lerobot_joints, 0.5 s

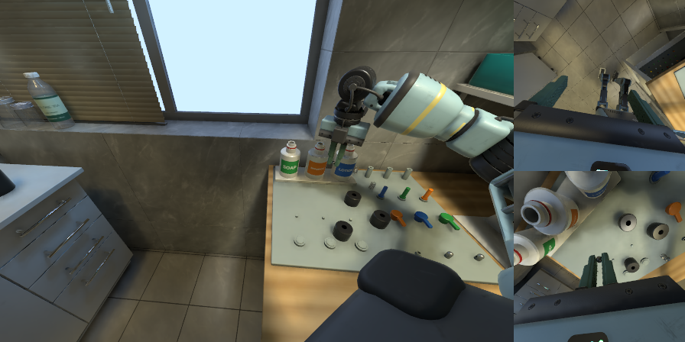R joints 129 77 -82 99 -85 105 -90, 462 -484 162, -1 1 -100, -93 -38 0, 10. L joints 15 136 53 113 141 -95 53, 362 236 351, 0 0 -100, 0 -100 0, 110. Torso joints 340. Base. Head -33 36. Camera 209 -47 456, 68 -44 -59, -54 -84 0
{"right_j1.pos": 128.9, "right_j2.pos": 77.0, "right_j3.pos": -81.7, "right_j4.pos": 98.6, "right_j5.pos": -85.4, "right_j6.pos": 105.0, "right_j7.pos": -89.8, "right_grip.pos": 9, "left_j1.pos": 15.3, "left_j2.pos": 135.6, "left_j3.pos": 53.3, "left_j4.pos": 112.5, "left_j5.pos": 140.9, "left_j6.pos": -94.5, "left_j7.pos": 53.2, "left_grip.pos": 100, "t1.pos": 340.2, "forward.pos": 0.0, "left.pos": 0.0, "turn_left.pos": 0.0, "pan.pos": -32.9, "tilt.pos": 36.5}

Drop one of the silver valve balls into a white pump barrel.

{"right_j1.pos": 133.8, "right_j2.pos": 55.9, "right_j3.pos": -84.8, "right_j4.pos": 69.4, "right_j5.pos": -88.7, "right_j6.pos": 106.6, "right_j7.pos": -98.1, "right_grip.pos": 7, "left_j1.pos": 15.4, "left_j2.pos": 135.6, "left_j3.pos": 53.2, "left_j4.pos": 112.5, "left_j5.pos": 141.0, "left_j6.pos": -94.5, "left_j7.pos": 53.1, "left_grip.pos": 100, "t1.pos": 340.1, "forward.pos": -0.3, "left.pos": -0.1, "turn_left.pos": 0.0, "pan.pos": -32.9, "tilt.pos": 36.5}
